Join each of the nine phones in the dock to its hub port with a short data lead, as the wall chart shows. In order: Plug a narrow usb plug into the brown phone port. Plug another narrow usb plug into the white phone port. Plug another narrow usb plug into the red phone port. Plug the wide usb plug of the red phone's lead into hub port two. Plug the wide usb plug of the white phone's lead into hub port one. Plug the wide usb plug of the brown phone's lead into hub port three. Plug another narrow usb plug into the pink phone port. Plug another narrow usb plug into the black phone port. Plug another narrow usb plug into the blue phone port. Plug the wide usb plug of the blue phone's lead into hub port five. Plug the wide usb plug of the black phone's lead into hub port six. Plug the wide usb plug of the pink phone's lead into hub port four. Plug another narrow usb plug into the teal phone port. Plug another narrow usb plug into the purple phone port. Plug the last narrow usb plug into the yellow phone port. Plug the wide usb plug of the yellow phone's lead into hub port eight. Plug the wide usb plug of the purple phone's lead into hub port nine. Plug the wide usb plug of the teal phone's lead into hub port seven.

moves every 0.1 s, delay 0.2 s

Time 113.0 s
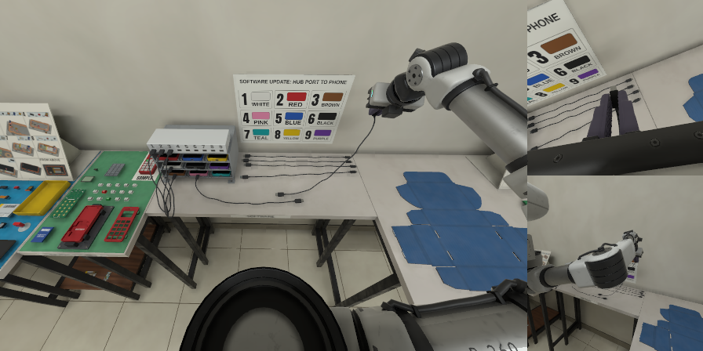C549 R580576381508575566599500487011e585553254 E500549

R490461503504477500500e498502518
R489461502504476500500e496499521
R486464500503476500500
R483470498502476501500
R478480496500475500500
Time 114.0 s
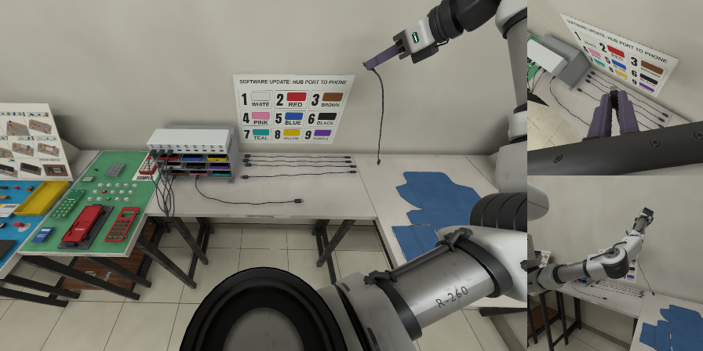C549 R561547381450571549569499572011e581555276 E500549

R439525491496476494500e492506521
R436519494497484495500e493505517
R434514497499492496500e493501515
R433511500499498497500e492503516
R433512500499501498500e491503517
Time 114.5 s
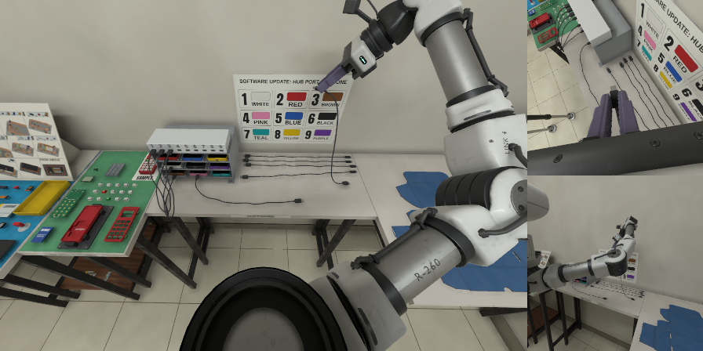C549 R531560376442579518529500596011e577558287 E500549

R434515500499503498500e491501515
R438524498499507498500e493499511
R441531496499511498500e494499509
R446539495499514498500e495496506
R449543494499516498500e494493506
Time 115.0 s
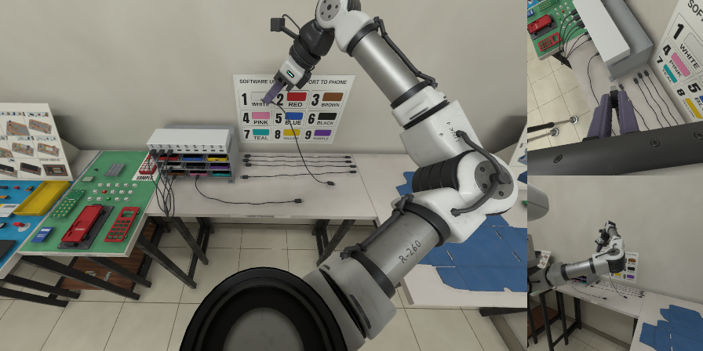C549 R497568375447583518531500595011e572558295 E500549

R450545493499517498500e490490510
R450545493499518498500e484485515
R451546494498519498500e477482521
R452546494498520499500e470480525
R453547494499523499500e465496534
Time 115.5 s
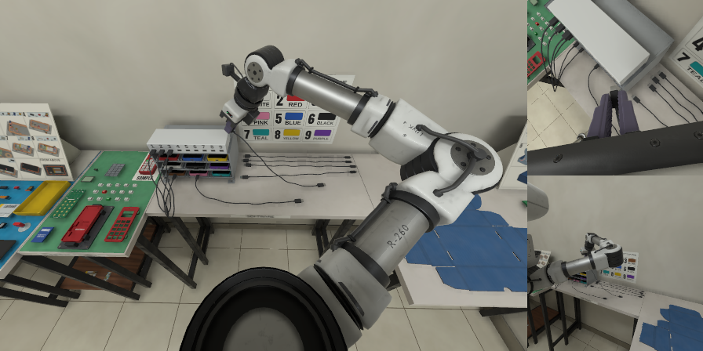C549 R469590372457585530556499583011e567554301 E500549

R454548495499526499500e458506540
R457548496500530500500e448507542
R461546497500532500500
R467540498501530500500
R473536501501527499500
